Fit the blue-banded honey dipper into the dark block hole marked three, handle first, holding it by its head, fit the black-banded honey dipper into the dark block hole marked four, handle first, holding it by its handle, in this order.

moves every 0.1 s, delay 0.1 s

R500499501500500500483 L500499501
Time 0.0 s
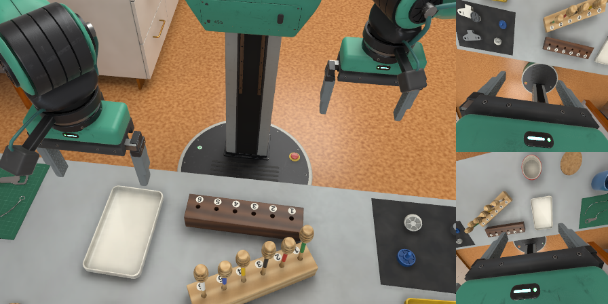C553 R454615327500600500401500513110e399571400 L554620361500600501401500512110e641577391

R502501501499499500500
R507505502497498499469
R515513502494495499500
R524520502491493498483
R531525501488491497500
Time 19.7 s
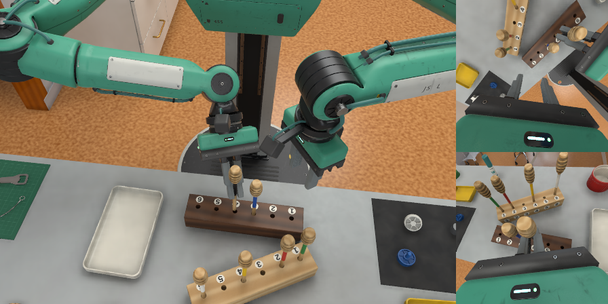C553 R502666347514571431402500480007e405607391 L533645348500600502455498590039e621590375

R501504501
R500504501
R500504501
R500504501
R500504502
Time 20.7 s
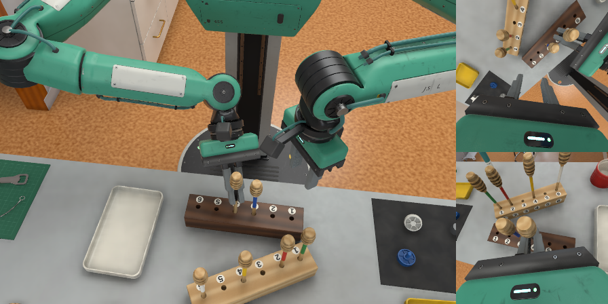C553 R503671347514571431402500480007e406611391 L533645347500600502455498590039e621590375

R499505502
R500505502
R500505501
R500504501
R500504501
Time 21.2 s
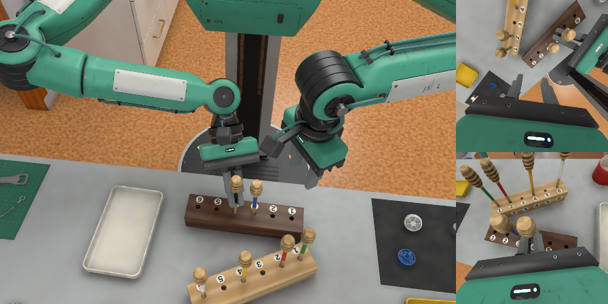C553 R503674348514571431402499480007e406612391 L533645348500600502455498590039e621590375

R500503501
hold
hold
hold
R500499501500500500500
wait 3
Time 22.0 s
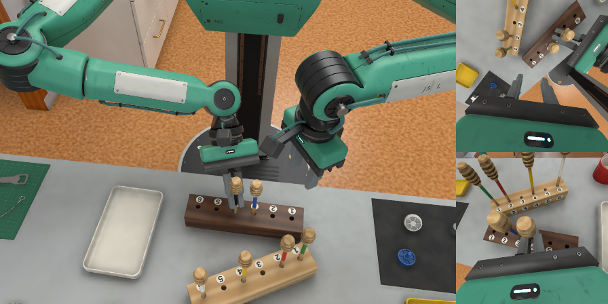C553 R503675348514571430402499480007e406613391 L533646347500600502455498590039e621590375

R500499501500500500517
hold
hold
hold
R499498502
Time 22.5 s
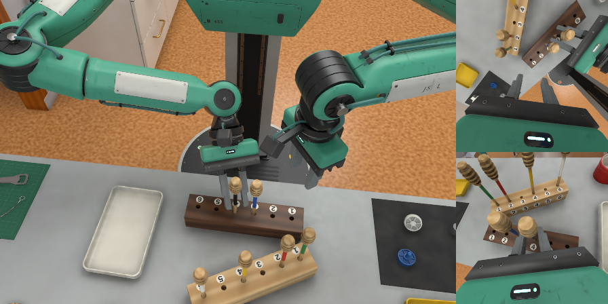C553 R503675348514571431402499480024e406613391 L533645348500600502455498590039e621590375

R498496505
R497491511
R496484517
R495476522
R495468527
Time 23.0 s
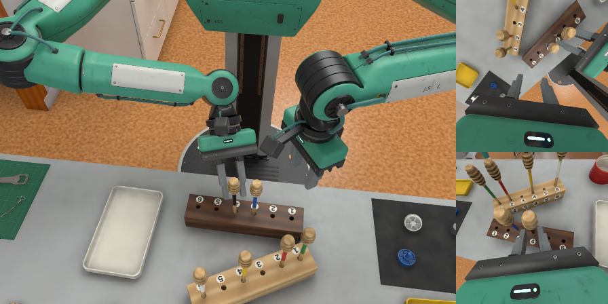C553 R502670352514571430402499480024e405611392 L533645347500600502455498590039e621590375

R495462527
R495457523
R496457517
R497459512
R498466509
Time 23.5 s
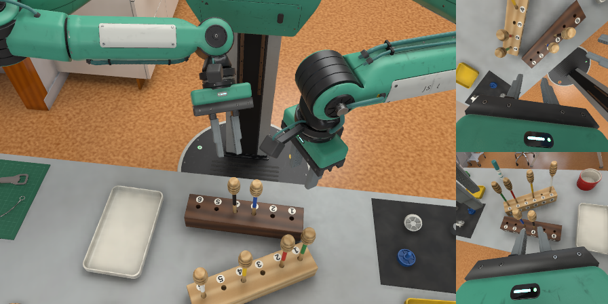C553 R499648364514570430402500480024e401597394 L533645348500600502455498590039e621590375

R499476507
R500486504
R500494502
hold
hold
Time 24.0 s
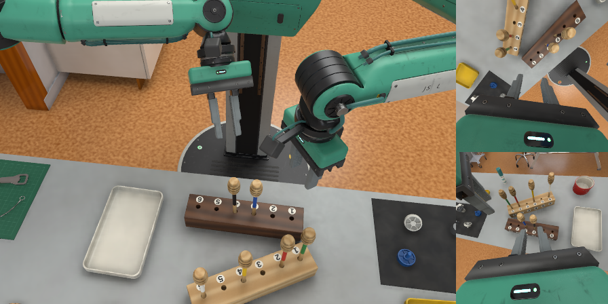C553 R499641366514571431402500480024e400593394 L533645347500600502455498590039e621590375

hold
L500499501
hold
hold
hold
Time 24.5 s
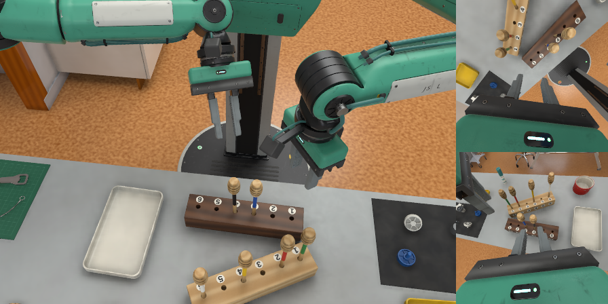C553 R499641366514571430402500480024e400593394 L533645347500600502455498590039e621590375

hold
hold
hold
hold
hold
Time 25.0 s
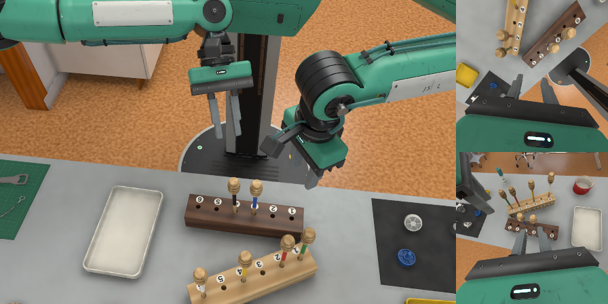C553 R499641366514571431402500480024e400593394 L533645347500600502455498590039e621590375

done
